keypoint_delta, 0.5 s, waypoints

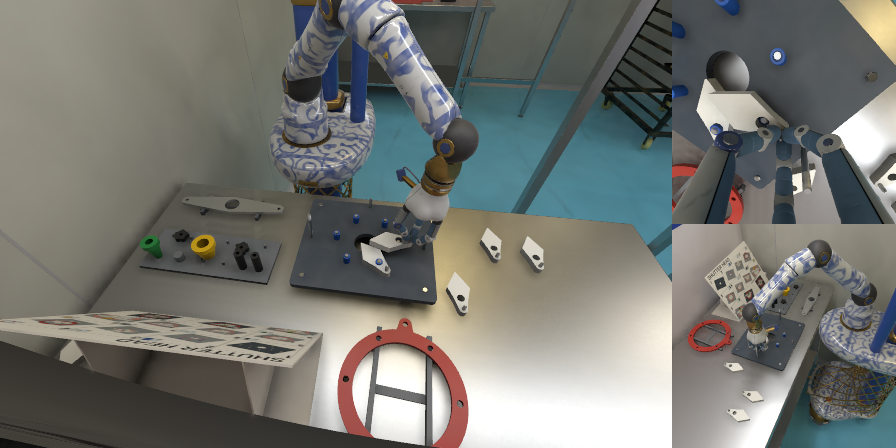R 171 542 464, -12 99 0, 99 12 3, 1, tips 0 -13 145, 6 3 145, -6 3 145. Base. Camera 620, -1 73 68, 100 1 0

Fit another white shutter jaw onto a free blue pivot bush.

R489507499515502502524499503t500517490i487489489m515488488 B500500500
